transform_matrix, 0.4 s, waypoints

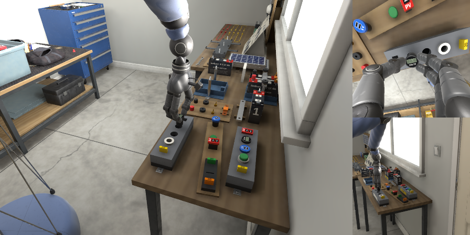R 614 -619 117, 0 0 -100, -100 -1 0, 25, tips 0 -25 176, 15 23 178, -15 23 178. Base. Camera 60 -1063 585, 63 53 -56, 64 -77 0
matrix: 0.014 -1.000 -0.002 0.614 -1.000 -0.014 0.000 -0.619 0.000 0.002 -1.000 0.117; gripper: 0.025; thumb: 0.000 -0.025 0.176; index: 0.015 0.023 0.178; middle: -0.015 0.023 0.178
base: 0.000 0.000 0.000

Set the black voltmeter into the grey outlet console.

matrix: 0.015 -1.000 0.001 0.615 -1.000 -0.015 0.002 -0.615 -0.002 -0.001 -1.000 0.114; gripper: 0.011; thumb: 0.000 -0.010 0.171; index: 0.015 0.011 0.174; middle: -0.015 0.013 0.174
